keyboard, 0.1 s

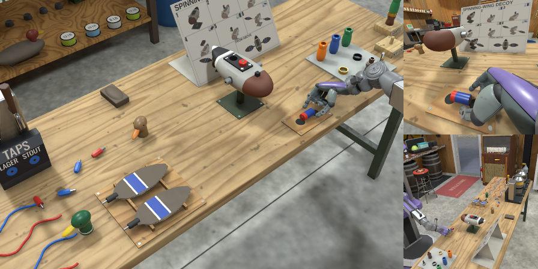R 357 1015 1128, -53 74 -41, -61 0 79, 21, tips 15 20 122, 16 76 123, 7 36 87, -8 32 78, -18 32 70. Base. Camera 1043, -1 71 71, 100 1 0

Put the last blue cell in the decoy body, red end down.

> f2 x1
